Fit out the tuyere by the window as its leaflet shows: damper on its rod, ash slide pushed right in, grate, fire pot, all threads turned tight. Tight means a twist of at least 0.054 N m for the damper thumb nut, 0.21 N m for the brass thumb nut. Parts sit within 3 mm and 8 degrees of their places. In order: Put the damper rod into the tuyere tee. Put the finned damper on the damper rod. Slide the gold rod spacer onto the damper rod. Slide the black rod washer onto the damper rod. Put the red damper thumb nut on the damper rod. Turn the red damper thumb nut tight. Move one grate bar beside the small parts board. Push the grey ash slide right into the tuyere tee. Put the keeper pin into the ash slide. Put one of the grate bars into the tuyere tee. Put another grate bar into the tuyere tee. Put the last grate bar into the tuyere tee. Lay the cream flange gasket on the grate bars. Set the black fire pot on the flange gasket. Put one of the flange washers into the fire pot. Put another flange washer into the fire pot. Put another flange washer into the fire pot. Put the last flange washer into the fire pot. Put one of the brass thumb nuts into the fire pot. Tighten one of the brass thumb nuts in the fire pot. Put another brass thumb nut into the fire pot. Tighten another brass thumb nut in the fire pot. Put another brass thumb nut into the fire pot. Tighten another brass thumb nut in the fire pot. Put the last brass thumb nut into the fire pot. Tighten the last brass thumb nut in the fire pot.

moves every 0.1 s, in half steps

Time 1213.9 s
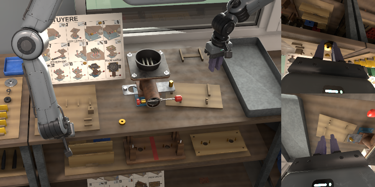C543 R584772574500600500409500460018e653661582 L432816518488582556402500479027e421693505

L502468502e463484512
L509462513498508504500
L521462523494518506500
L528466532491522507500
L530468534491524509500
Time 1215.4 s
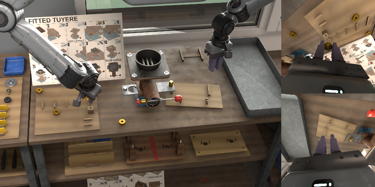C543 R584772574500600500409500459018e653661582 L458790545495593537417475550027e398682528

L537470543487532511500e498502538
L539470545487532513500
L539470547487532513500
L539470545487532513500
L535470542487532513500
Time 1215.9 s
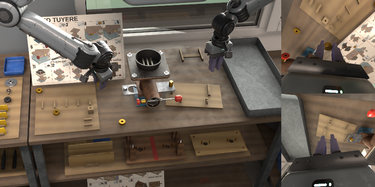C543 R584772574500600500409500460018e654661582 L469781558493596527441474576027e399684538

L539470543487532513500
L539470545487532513500
L539470545487532513500
L537470543487532513500
L537470545487532511500
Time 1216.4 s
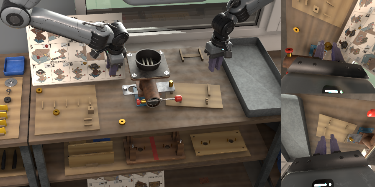C543 R584772574500600500409500460018e653661582 L480773570487597518471478593027e405689541

L537468545487532511500
L535468542489532513500
L535470546489532513500
L537470549489532513500
L539472545487532513500
